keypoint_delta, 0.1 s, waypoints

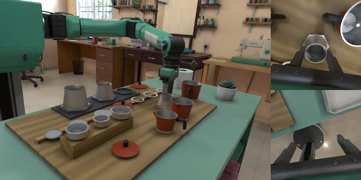R -520 70 498, 0 100 -1, -74 0 -67, 110. L 154 266 781, 0 100 0, -47 0 -88, 56. Base. Camera 337, 2 31 95, 100 -6 0

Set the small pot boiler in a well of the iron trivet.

R500500499500499502500500503 L497487502503500507496500494 B500500500
